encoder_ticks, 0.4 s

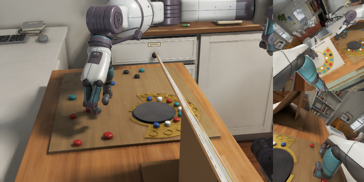R joints 126 12 -81 72 90 -61 -5, 860 200 50, 0 0 -100, 43 90 0, 18, tips 24 31 133, 26 85 135, 9 54 92. L joints 42 87 45 115 93 -103 24, 507 527 322, 0 0 -100, -100 0 0, 119, tips 21 14 152, 30 -130 154, 6 -130 154. Torso joints 267. Base. Camera 859 1009 479, -11 -90 -43, -99 13 -2
3478,2181,1127,2864,3068,1354,1986,18,24,31,133,26,85,135,9,54,92,2523,3040,2561,3361,3111,878,2321,119,21,14,152,30,-130,154,6,-130,154,267,0,0,2048

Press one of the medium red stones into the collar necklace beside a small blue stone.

3470,2121,1170,2631,3157,1309,1727,18,24,31,133,26,86,135,9,54,92,2524,3041,2563,3361,3113,877,2322,119,21,14,152,30,-130,154,6,-130,154,266,0,0,2048
